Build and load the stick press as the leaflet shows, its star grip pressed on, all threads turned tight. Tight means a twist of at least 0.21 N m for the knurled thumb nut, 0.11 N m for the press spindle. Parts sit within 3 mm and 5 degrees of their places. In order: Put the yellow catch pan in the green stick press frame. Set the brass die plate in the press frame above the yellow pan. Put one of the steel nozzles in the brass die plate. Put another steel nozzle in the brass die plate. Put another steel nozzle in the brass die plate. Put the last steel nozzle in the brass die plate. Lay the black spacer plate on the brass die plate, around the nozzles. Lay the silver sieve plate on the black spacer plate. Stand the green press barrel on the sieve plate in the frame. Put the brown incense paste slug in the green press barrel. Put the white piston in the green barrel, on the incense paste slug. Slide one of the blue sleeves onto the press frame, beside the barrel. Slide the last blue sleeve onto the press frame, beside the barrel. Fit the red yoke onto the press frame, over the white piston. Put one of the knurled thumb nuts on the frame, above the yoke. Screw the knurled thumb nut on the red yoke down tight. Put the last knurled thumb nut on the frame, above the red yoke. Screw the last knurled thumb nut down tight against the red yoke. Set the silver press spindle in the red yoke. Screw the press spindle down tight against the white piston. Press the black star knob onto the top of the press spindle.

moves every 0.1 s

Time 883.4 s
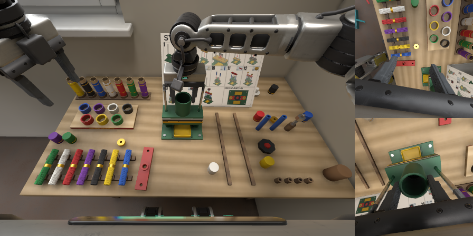C555 R506593333500600500400500500056e574530308 L437559310500600500534500594070e381527270 E500555

R500500499500500500512
hold
hold
hold
R500499500
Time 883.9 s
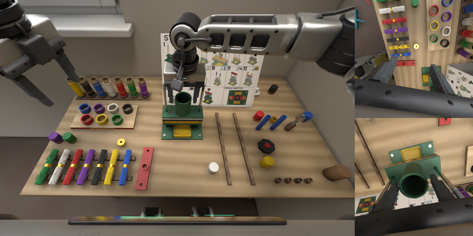C555 R506593333500600500400500500068e574530308 L437559310500600500534500594070e381527270 E500555

R500490500
R500478500
R501466500
R501458500500501500500
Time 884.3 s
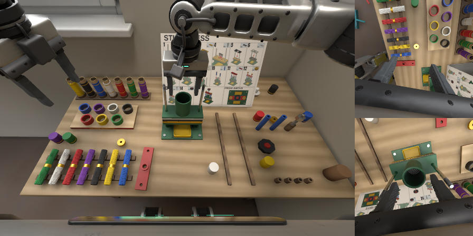C555 R506581333500600500400500500068e574526308 L437559310500600500534500594070e381527270 E500555

R503460499501503500500
R508468497501506499500
R521480492501511499500
R534490486502515500500
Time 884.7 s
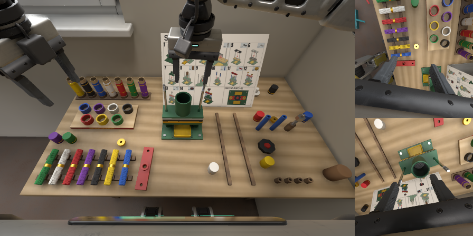C555 R513569330501600502401500513068e579518306 L437559310500600500534500594070e381527270 E500555

R544497483503519500500
R548502481503523499497
R549506480503525498500
R549509480503526498500
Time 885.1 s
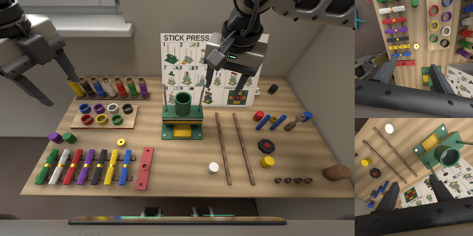C555 R534570322503600507412500547065e599519297 L437559310500600500534500594070e381527270 E500555

R549510481503527497500e539502470
R549511481503528497500e534500468
R548511481503528496500e532505467
R547511481503528496500e528506466
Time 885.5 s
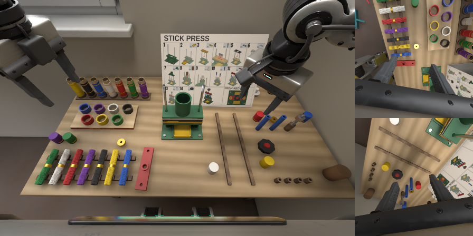C555 R556575313512599509439500579065e615521283 L437559310500600500534500594070e381527270 E500555

R545512482502528496500
R544512482501528496497
R545513482501528495500
R545512483501527495500
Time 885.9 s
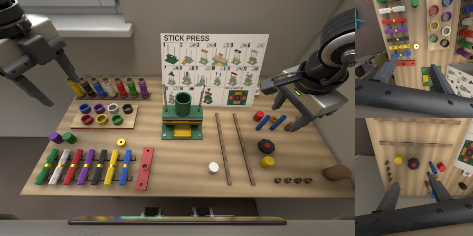C555 R576581305521598505478500598062e625524267 L437559310500600500534500594070e381527270 E500555

R544513482500527495500
R544514482500528495500
R545514482500528495500
R546515482499528495500
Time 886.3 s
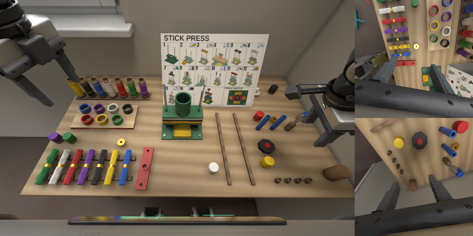C555 R596587297527596494521500598062e630527251 L437559310500600500534500594070e381527270 E500555

R546516482498528496500
R546517482498527496497
R546518482498526496500
R546520482498526496500
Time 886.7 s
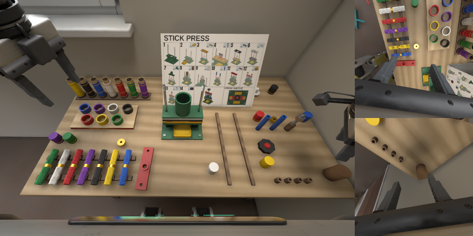C555 R617595289527594479560501580059e632528238 L437559310500600500534500594070e381527270 E500555

R545522482498524496500
R542524483498522497500
R535527486498520498500
R527528489498516498500
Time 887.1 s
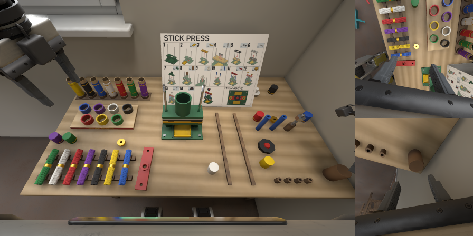C555 R634606282522592467583500556059e632528234 L437559310500600500534500594070e381527270 E500555

R515524495499510498500
R506518498499506499500
R501509500
R500503500
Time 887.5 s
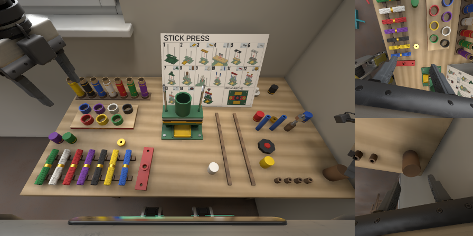C555 R637613281520591464587500549059e632529237 L436559310500600500534500594070e381527270 E500555

hold
hold
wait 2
R500507500
R500515500
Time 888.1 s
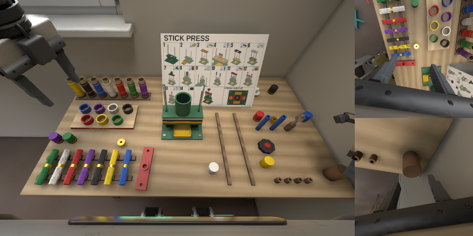C555 R637614281520591464587500550059e632529238 L437559310500600500534500594070e381527270 E500555

R500518500
R500515500
R499509500
hold
